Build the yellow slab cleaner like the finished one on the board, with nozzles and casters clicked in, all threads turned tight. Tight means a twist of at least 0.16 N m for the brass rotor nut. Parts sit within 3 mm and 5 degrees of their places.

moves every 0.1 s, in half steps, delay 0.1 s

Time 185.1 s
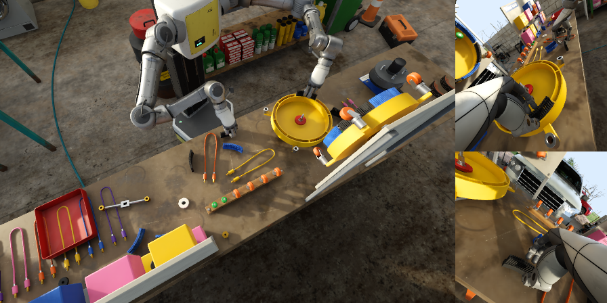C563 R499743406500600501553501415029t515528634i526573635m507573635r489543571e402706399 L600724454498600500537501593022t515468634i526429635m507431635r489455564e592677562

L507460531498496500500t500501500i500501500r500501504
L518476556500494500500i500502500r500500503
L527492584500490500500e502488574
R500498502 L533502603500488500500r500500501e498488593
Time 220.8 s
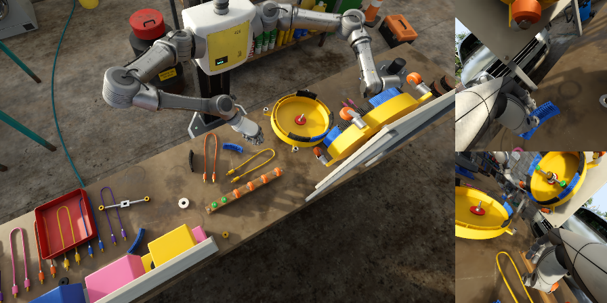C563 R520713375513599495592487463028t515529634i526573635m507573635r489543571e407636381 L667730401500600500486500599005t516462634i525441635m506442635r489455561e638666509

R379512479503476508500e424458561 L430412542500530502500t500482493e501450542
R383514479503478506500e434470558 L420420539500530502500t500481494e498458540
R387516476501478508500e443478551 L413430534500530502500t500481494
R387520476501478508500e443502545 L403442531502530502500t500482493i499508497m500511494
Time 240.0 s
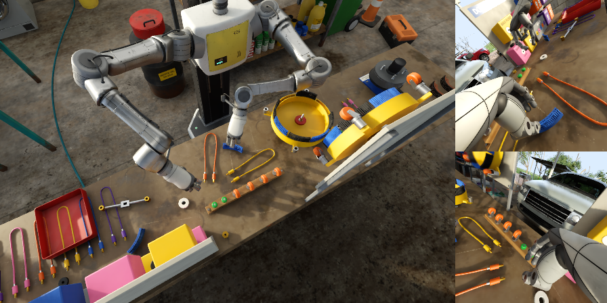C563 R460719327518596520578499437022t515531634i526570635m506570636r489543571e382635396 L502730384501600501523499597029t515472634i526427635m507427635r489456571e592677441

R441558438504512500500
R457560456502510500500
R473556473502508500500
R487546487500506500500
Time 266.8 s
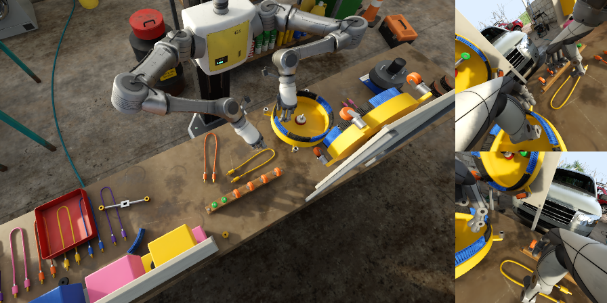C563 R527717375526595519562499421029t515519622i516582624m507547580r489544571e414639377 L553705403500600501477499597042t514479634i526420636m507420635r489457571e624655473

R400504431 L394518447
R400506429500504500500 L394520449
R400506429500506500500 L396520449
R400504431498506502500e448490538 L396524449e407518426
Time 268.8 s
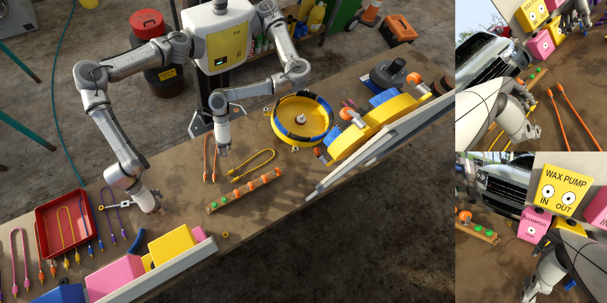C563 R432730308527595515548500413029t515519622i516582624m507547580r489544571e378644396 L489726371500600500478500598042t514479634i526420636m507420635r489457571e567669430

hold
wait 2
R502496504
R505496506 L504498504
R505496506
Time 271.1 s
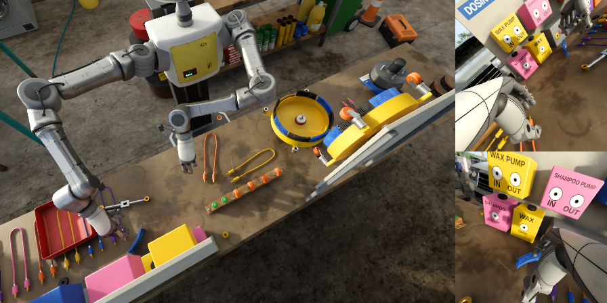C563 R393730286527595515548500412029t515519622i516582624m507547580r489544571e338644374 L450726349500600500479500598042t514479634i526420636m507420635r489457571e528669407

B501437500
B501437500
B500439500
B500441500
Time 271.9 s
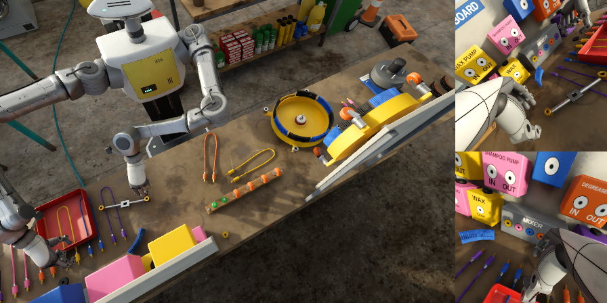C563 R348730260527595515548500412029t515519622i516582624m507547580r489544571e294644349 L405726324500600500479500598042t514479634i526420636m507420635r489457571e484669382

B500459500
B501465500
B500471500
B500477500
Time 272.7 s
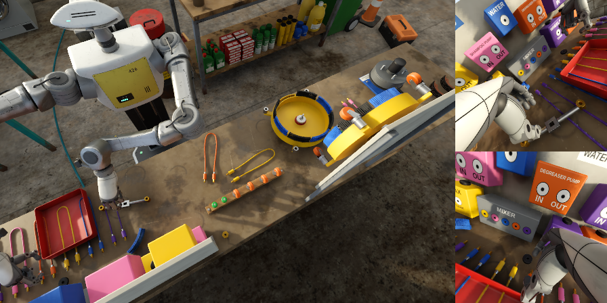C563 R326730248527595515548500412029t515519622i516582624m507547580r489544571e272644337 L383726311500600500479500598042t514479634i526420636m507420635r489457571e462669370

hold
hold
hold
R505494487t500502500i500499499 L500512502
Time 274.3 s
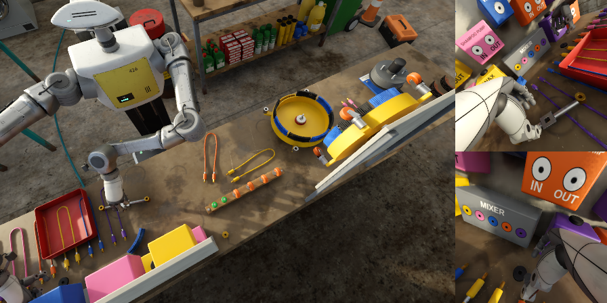C563 R334740231527595516550500413023t515523622i517578624m507547580r489543572e287657323 L384736311500600500477500597042t514479634i526420636m507420635r489457571e462676370

R499478512e502484502
R496460523
R501450546
R504452572500502500500
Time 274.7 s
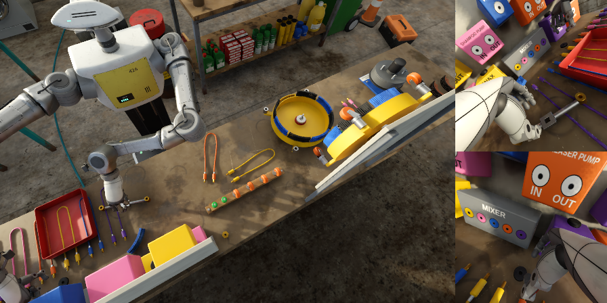C563 R333736233527595515550500413023t515524622i517578624m507547580r489543572e285653324 L384736311500600500477500597042t514479634i526420636m507420635r489457571e462676370

R505460582
R505472578500502500500
R504492558
R504506540
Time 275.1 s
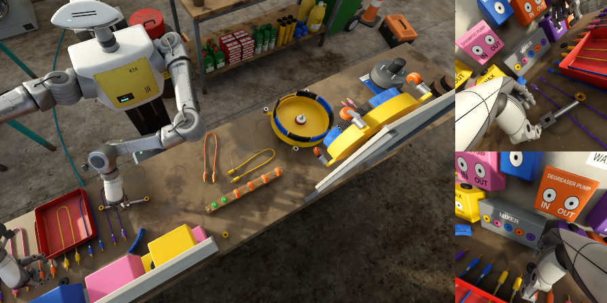C563 R334728248527595514548499412023t515524622i517578624m507547580r489543572e274642335 L384736312500600500477500597042t514479634i526420636m507420635r489457571e462676370

R504508522
hold
hold
hold
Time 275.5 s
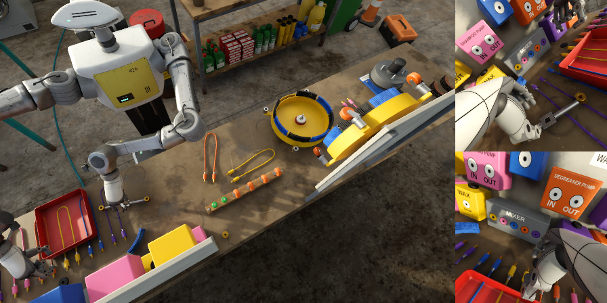C563 R335730253527595515548500412023t515524622i517578624m507547580r489543572e272642337 L384736311500600500477500597042t514479634i526420636m507420635r489457571e462676370

hold
B500499500
B499491501
B498479504
B497469506
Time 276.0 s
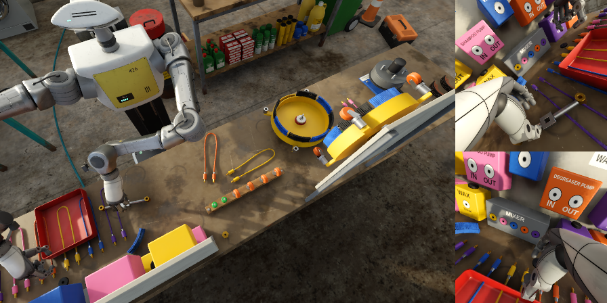C563 R334729253527595515548500413023t515524622i517578624m507547580r489543572e271642337 L384736311500600500477500597042t514479634i526420636m507420635r489457571e461676370

B497466506
B497473504
B499487502
hold
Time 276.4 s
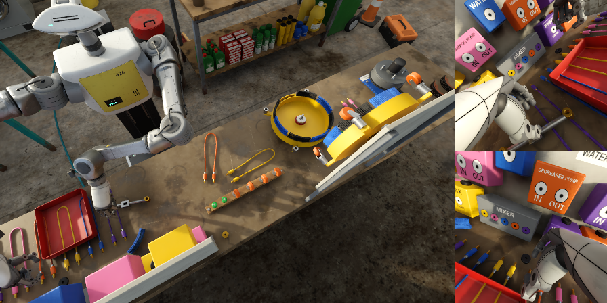C563 R323731246527595516550500413023t515524622i517578624m507547580r489543572e261642330 L372737305501600500475500597042t514479634i526420636m507420635r489457571e450676366

hold
hold
hold
hold
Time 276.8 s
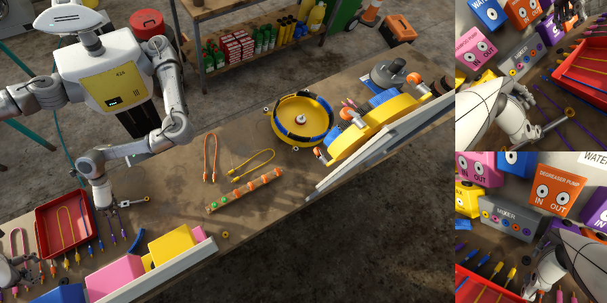C563 R326729247526595515550500414023t515524622i517578624m507547580r489543572e261641329 L375736306500600500475500597042t514479634i526420636m507420635r489457571e450676366

hold
hold
hold
hold
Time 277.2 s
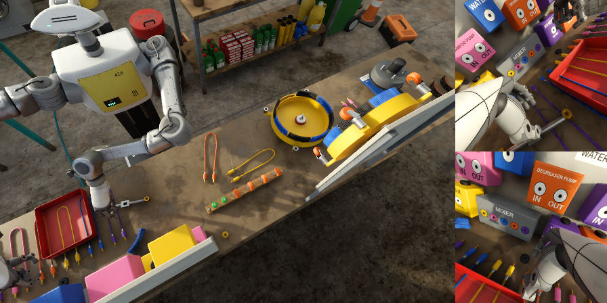C563 R324730246527595515550500413023t515524622i517578624m507547580r489543572e261642330 L373736305500600500475500597042t514479634i526420636m507420635r489457571e450676366

R507494489 L511494509500502500500
R515494474 L522492516500506500500
R531508456 L534494520500508500500
R540522445 L539496522500508500500
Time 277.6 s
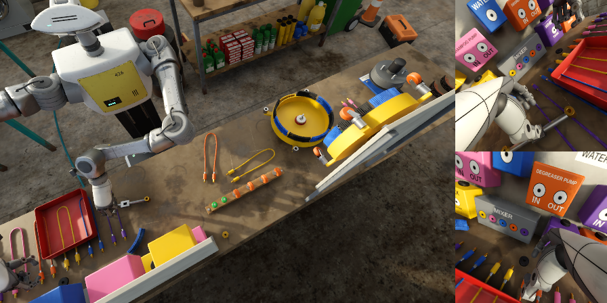C563 R326729243527595515550500413023t515524622i517578624m507547580r489543572e263642327 L375736307500600500477500597042t514479634i526420636m507420635r489457571e453676367

R537534450 L532502517500506500500
R526538465 L519506512500504500500
R514532482
R508524495
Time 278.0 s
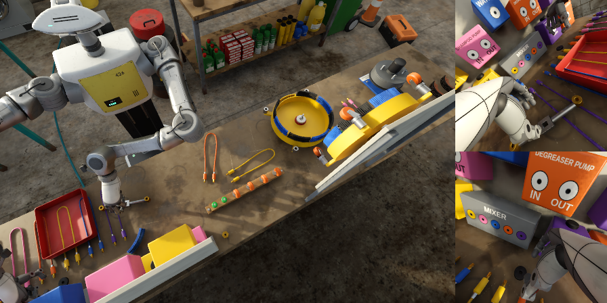C563 R333736233527595516550501414023t515524622i517578624m507547580r489543572e273649318 L382736310500600500482500598042t514479634i526420636m507420635r489457571e460676369

R504510502
R504502504
hold
hold
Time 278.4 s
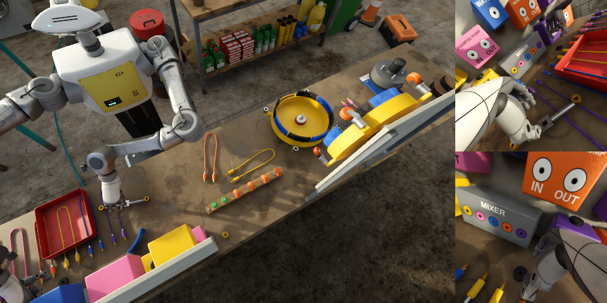C563 R334740231527595515550500413023t515524622i517578624m507547580r489543572e275652317 L382736310500600500482500598042t514479634i526420636m507420635r489457571e461676369

R503506506 L500508504
R505518508e515508490 L498520504500498500500
R509532509 L499536506502496502500
R511540511 L499546506502494502500e490526499
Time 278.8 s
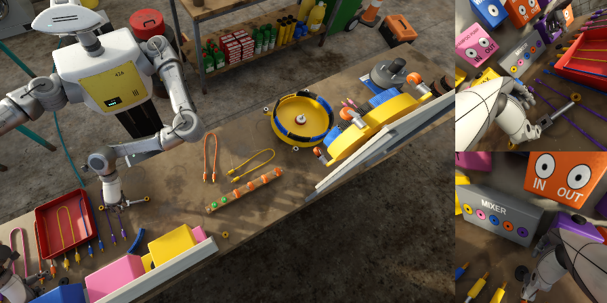C563 R335741232527595515550500413023t515524622i517578624m507547580r489543572e276652316 L382738310500600500482500598042t514479634i526420636m507420635r489457571e460678369

R511540511 L499546506500496500500
R509532509 L498536504
R507522507 L500524504
R507512507 L500514504
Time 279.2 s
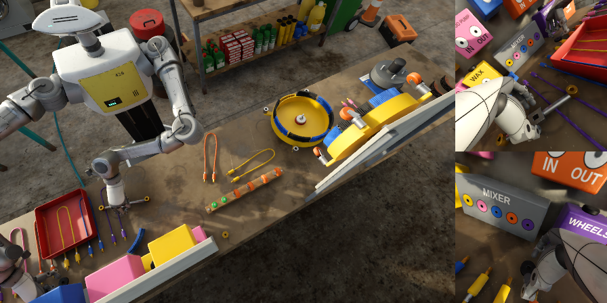C563 R337751233527595515550500413023t515524622i517578624m507547580r489543572e278656314 L382748311500600501479499598042t514479634i526420636m507420635r489457571e459683370

hold
R500498504
hold
hold
hold
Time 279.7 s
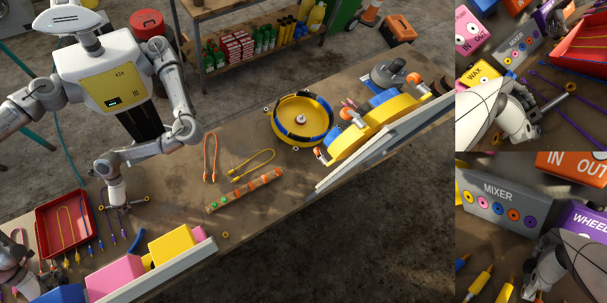C563 R337753234527595515550500413023t515524622i517578624m507547580r489543572e278657314 L381750311500600500479500598042t514479634i526420636m507420635r489457571e458685370

hold
L500500502500498500500t501497500i500504500m500503500
Lt501495500i500505500m500505500
Li500505500m500505500
L500498504498500500500t501496501i500506500m500505500
Li500506500m500505500
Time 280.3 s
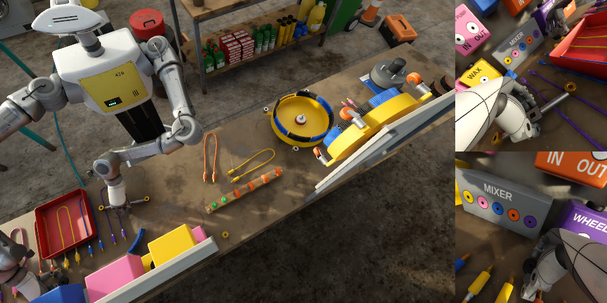C563 R337753233527595515550500413023t515524622i517578624m507547580r489543572e278657314 L381750311500600501478499597034t514474634i526424636m506425635r489457571e458685370

Lt501497500i500506500m500505500
Lt501495500i500506500m500505500
Lt500497500i500501500m500505500
Lt500495499i500503499m500501499
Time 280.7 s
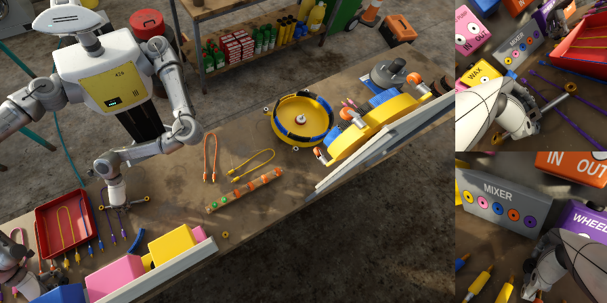C563 R337753233527595515550500413023t515524622i517578624m507547580r489543572e278657314 L381750311500600500478500597025t515472635i526431636m506430636r489457571e458685370

Lt501487497i499506498m500504498r500500498
Lt502480494i498510497m500507496r500500497
Lt502479494i498510497m500509497r500500497
L500496502t502479494i498512497m500510497r500500497
L500494502t502480494m499510496r500500497
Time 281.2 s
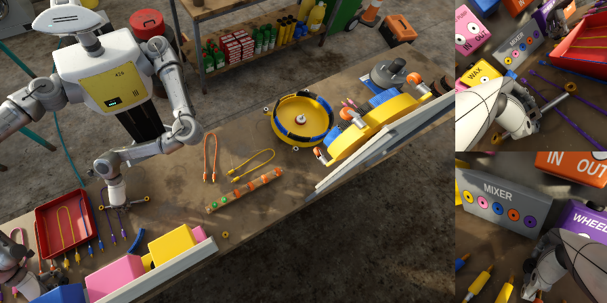C563 R337753233527595515550500413023t515524622i517578624m507547580r489543572e278657314 L381750311500600500478500598023t515470634i525431636m507431635r489457568e458685370

L500490502t502479494r500500497
L500484502t502479494r500499497
L500476504t502479494r500499497
L502470504t502479493r500499497
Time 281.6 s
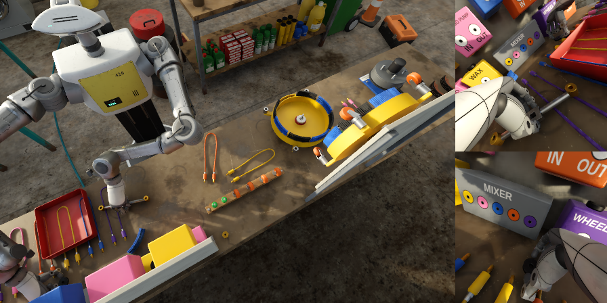C563 R337753233527595515550500413023t515524622i517578624m507547580r489543572e278657314 L381748311500600500478500597023t515470634i525432636m506431635r489456564e458684370

L508460501t502479493r500499497
L518448500500498500500t502479493e514462500
L536434502t501479494r500499499
L553422506500496500500t501479494r500498499
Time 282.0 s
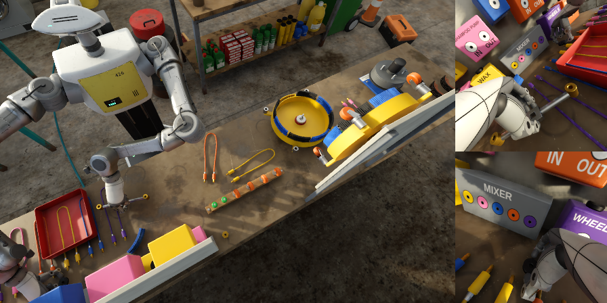C563 R337753233527595515550500413023t515524622i517578624m507547580r489543572e278657314 L384739311500600500477500597023t515470634i525432636m506431635r489455561e461679370

L574420514t501479494m500509497
L587422521500496500500t501479494
L598432529502496500500t501479494e580450550
L603440537502496500500t501479494m500509496
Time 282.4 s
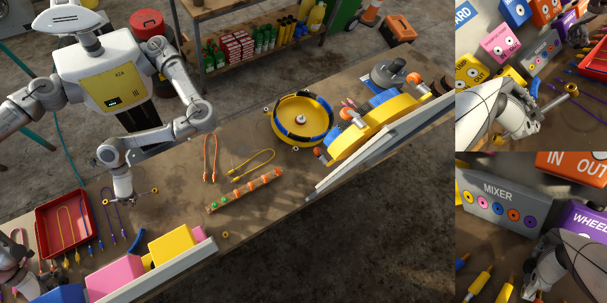C563 R337753233527595515550500413023t515524622i517578624m507547580r489543572e278657314 L400723313499600499474500597023t515470634i525432636m507431635r489453560e473669376

L607450543500496498500t501479494
L608458544500496500500t501479494
L610468548502496500500t501479494i499511496e578476584
L610472550502496500500t501479494e572472591
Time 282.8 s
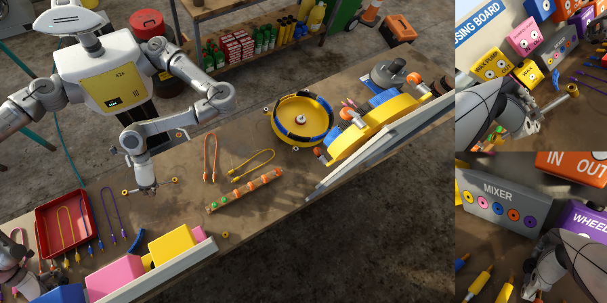C563 R337753234527595515550500413023t515524622i517578624m507547580r489543572e278657314 L423714322499600499472501596023t515471634i525432636m507431635r489453560e492662390

L609474554502494500500t501479494
R500498504 L609478554t501479494
L609480554500496498500t501479494
L609482556500496498500t501479494
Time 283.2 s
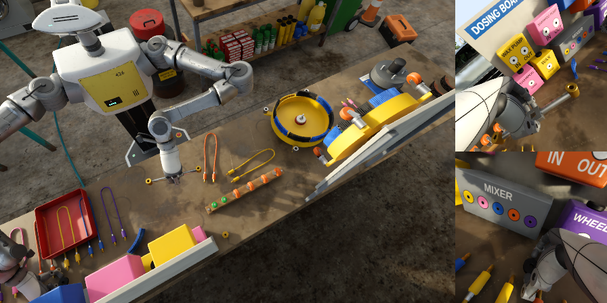C563 R337753234527595515550500413023t515524622i517578624m507547580r489543572e278657314 L446709332499600500469500595023t515471634i526432636m507431635r489453560e507657412

L609484558502496500500t501479494e539482614
L607486559502494500500t501479494e528478612
L607488559t501479494e520480612
L605490559500496500500t501479494e512482609
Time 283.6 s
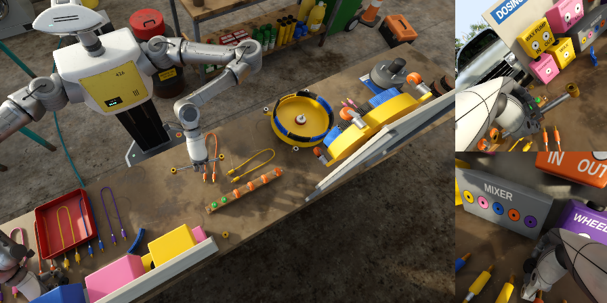C563 R337753234527595515550500413023t515524622i517578624m507547580r489543572e278657314 L470706344500600500466500594023t515471634i526432636m507432635r489453560e516654437

L607490559500496500500t501479494e506484610
L607492559500494500500t501479494e497480599
L607492561t501479494
L605492561500496498500t501479494
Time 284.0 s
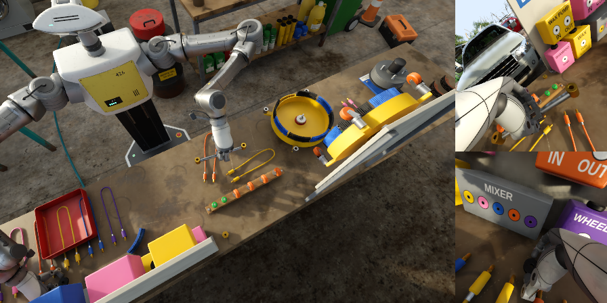C563 R337753234527595515550500413023t515524622i517578624m507547580r489543572e278657314 L493705356499600500463500593023t515471634i526432636m507432635r489453560e518650461

L605494561500494498500t501479494
L603496561t501479494
L606496563502496500500t502479494
L604496565500494500500t502479494
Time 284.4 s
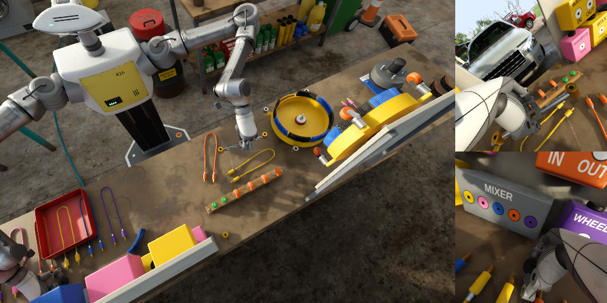C563 R337753234527595515550500413023t515524622i517578624m507547580r489543572e278657314 L516704368500600500460500592023t515471634i526432636m507432635r489453560e514646480

L604498563t502479494
L602500563500496498500t502479494
L602500565502496498500t502479494
L602500567502494500500t502479494
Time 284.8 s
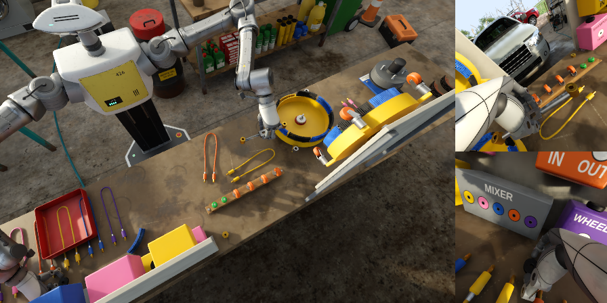C563 R338753234527595515550500413023t515524622i517578624m507547580r489543572e278657314 L538705381500600500457500590023t515471634i526432636m507431635r489453560e510643491

L602502567500494500500t502479494
L600504567t502479494
L598504570500496498500t502479494
L598506572t502479494
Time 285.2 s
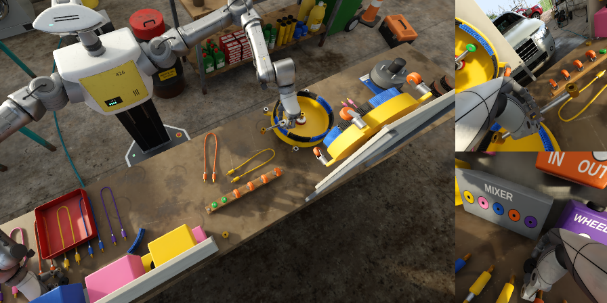C563 R338753234527595515550500413023t515524622i517578624m507547580r489543572e278657314 L561706395499600500455500589023t515471634i526432636m507431635r489453560e508642495

L595510574502496498500t502479494
L591516575502494498500t502479494
L581520574t502479494
L568524571500496498500t502479494e510506483
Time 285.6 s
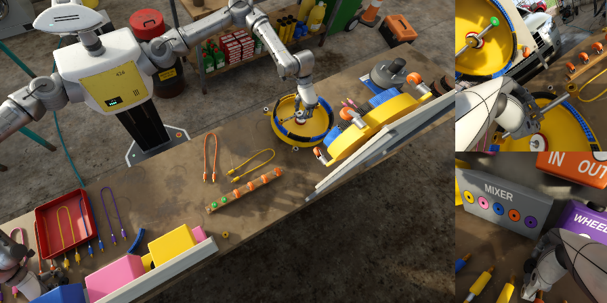C563 R338753234527595515550500413023t515524622i517578624m507547580r489543572e278657314 L581709411500600500451500587023t515471634i526432636m507431635r489453560e509643495

L551528561t502479494e508508485
L534528549500498498500t502479494
L518530536502498500500t502479494
L508524521t502479494
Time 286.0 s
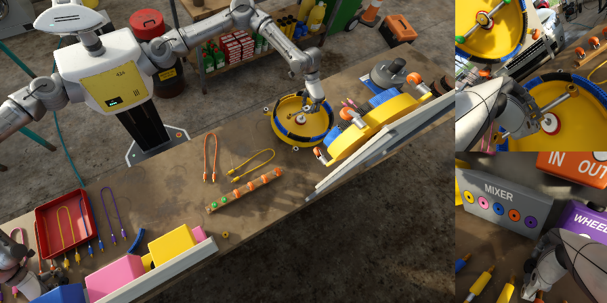C563 R338753234527595515550500413023t515524622i517578624m507547580r489543572e278657314 L591716422500600499450500587023t515471634i526432636m507431635r489453560e510645493

L501512510t502479494
Lt502479494
Lt502479494
Lt502479494
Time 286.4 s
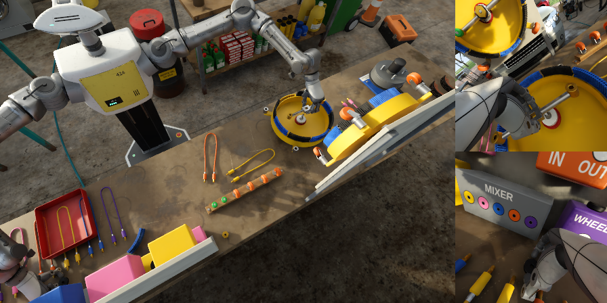C563 R338753234527595515550500413023t515524622i517578624m507547580r489543572e278657314 L593719424500600500450500587023t515471634i526432636m507431635r489453560e510646492

Lt502479494
Lt502479494
L496496498t502479494
L494496499t502479494
Lt502479494
Lt502479494
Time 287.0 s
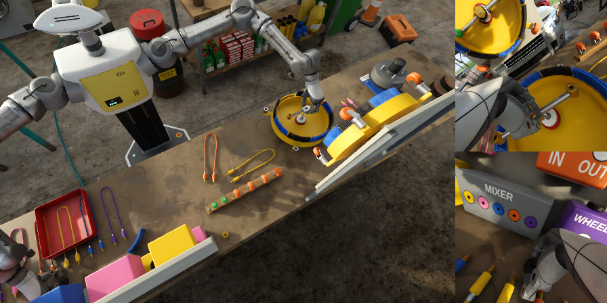C563 R338753234527595515550500413023t515524622i517578624m507547580r489543572e278657314 L592719424500600500450500586023t515471634i526432636m507431635r489453560e510646493

Lt502479494
Lt502479494
Rt500504500i500496500 L496494496t502479494
R496500500t501505500i501495500 L493494487500498500500t502479494
R494502499t501505500i501495500 L490494481t502479494
Rt501505500i501495500 L488494481t503479494
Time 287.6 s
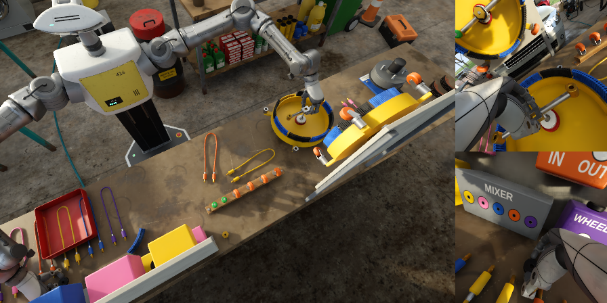C563 R337753234527595515550500413017t516527623i518574624m507547580r489543572e278657314 L592719422500600500449500586023t515471634i526432636m507431635r489453560e510646493

Rt500503499i500497499 L488500485t503479494
Rt500505499i500495498m500500498r500501498 L493508495t503479494
Rm500500497r500500497 L498514500t503479494
R498500502t501506498i501494498m500500496r500500497 L498512500t503479494
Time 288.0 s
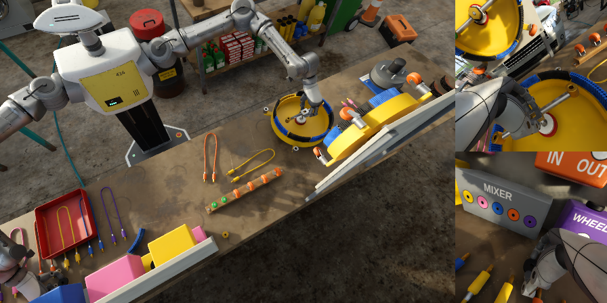C563 R337753233527595515550500413016t516528622i518573624m507547579r489544570e278658314 L590720420500600500449500586023t515471634i526432636m507431635r489453560e510646492

Rm500500497r500500497 L498508500t503479494
L496504502t503479494
R498498502 L496510502t503479494
L498518502
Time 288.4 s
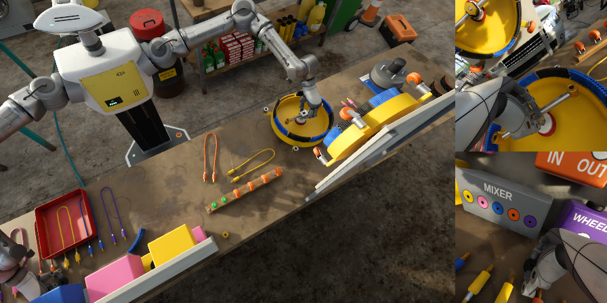C563 R337753234527595515550500413015t516528622i518573623m507547576r489544567e278658314 L590723420500600500449500586023t515471634i526432636m507431635r489453560e511647491

R498496502 L498520500
R498494500 L498514500
R498490500 L496508500
R498486500t500507499i500494498m500500498r500501498 L496506500
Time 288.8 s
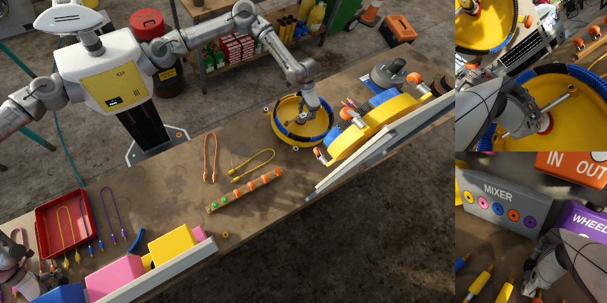C563 R337752234527595515550500413015t516529622i518572623m507547575r489544567e278657314 L590728420500600500449500586023t515471634i526432636m507431635r489453560e512649491

R498480502 L498508500
R498474502t500508499i501492498m500500497r500501498 L498508502
R500464504t501509498r500501498 L498508502
R502454504t501510497i502490496m500501498 L498508502
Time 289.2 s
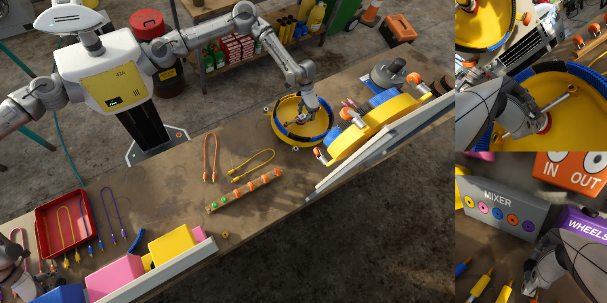C563 R337748234527595515550500413014t516529623i518572624m507547573r489545565e277655315 L590730420500600500449500586023t515471634i526432636m507432635r489453560e512650490

R507440509t501511497i502489496m500501498r500501498e500464504 L498504502
R522424518502498500500t501512496i502488495m500501498e503448510
R540416532t501513496i502487495m500500498r500500498
R557418544500498500500t501513496m500500498r500500498
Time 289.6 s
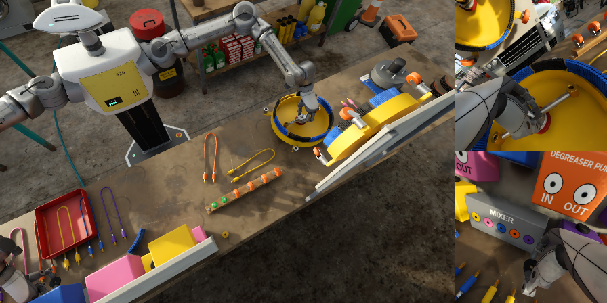C563 R341734236527595516550500414015t516529622i518572624m507548570r489546562e276646317 L590731420500600500449500586023t515471634i526432636m507432635r489453560e512650490

R572430554500496500500t501513496
R581442561t501513496m500501498r500501499e515454508 L498496500
R588456567t501513496e506482503
R590466569500498500500t501513496e506498497
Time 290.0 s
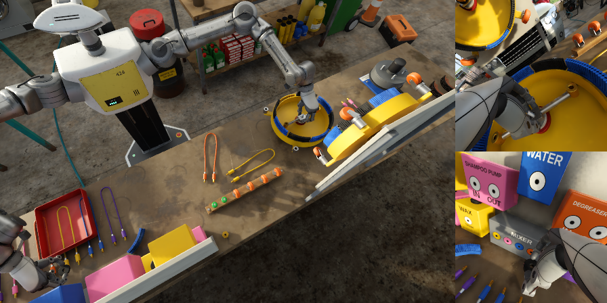C563 R357720248526595516552500415015t516529622i518572624m507549568r489547561e278633320 L591732420500600500449500586023t515471634i526432636m507431635r489453560e512650490

R592474568t501513496e519500490
R594480570502498498500t501513496e527502485
R594484570502498498500t501513496e534502482
R592486570500498498500t501513496e540504479
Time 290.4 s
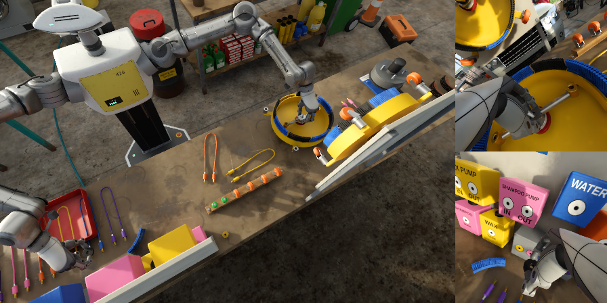C563 R378715262525595517553501415015t516529622i518572624m507549567r489547560e280633319 L590732420500600500449500586023t515471634i526432636m507432635r489453560e512650490

R594486570500496498500t501513496e548504477
R592488570t501513496e555506474
R592490570t501513496e564504475 L496496500
R592492570502498498500t501513496e572504476
